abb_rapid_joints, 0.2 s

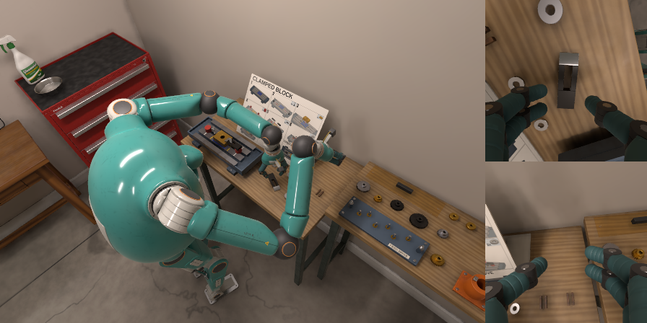R joints 47 45 -6 111 40 -93 116, 583 -278 230, 69 8 -72, 12 -99 0, 41, tips 0 -30 145, 12 29 146, -12 29 147. L joints 91 9 -74 70 79 -87 62, 434 -119 67, 0 2 -100, -96 28 0, 41, tips 0 30 145, 12 -29 147, -12 -29 146. Torso joints 476. Base. Camera 5 -710 1066, 28 56 -78, 82 -56 -11
T_ROB_R: MoveAbsJ [46.5,44.7,-6.3,111.4,40.1,-92.7,115.8], vmax, fine, tool0;
T_ROB_R: g_MoveTo 41.4;
T_ROB_R: Set_thumb [0.0,-29.7,145.5];
T_ROB_R: Set_index [11.5,28.7,146.2];
T_ROB_R: Set_middle [-11.5,29.1,147.0];
T_ROB_L: MoveAbsJ [91.1,9.0,-73.9,69.5,79.1,-87.5,62.1], vmax, fine, tool0;
T_ROB_L: g_MoveTo 41.5;
T_ROB_L: Set_thumb [0.0,29.8,145.4];
T_ROB_L: Set_index [11.5,-28.7,146.7];
T_ROB_L: Set_middle [-11.5,-28.8,146.4];
Set_torso [476.0];
Set_base [0.0,0.0,0.0];

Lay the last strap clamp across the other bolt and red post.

T_ROB_R: g_MoveTo 42.0;
T_ROB_R: Set_thumb [0.0,-30.6,145.4];
T_ROB_R: Set_index [11.5,28.8,146.1];
T_ROB_R: Set_middle [-11.5,29.0,147.1];
T_ROB_L: MoveAbsJ [90.4,8.5,-74.4,68.9,78.3,-86.6,61.8], vmax, fine, tool0;
T_ROB_L: g_MoveTo 41.3;
T_ROB_L: Set_thumb [0.0,29.7,145.4];
T_ROB_L: Set_index [11.5,-28.5,146.7];
T_ROB_L: Set_middle [-11.5,-28.6,146.4];
Set_base [-0.1,-0.1,0.0];
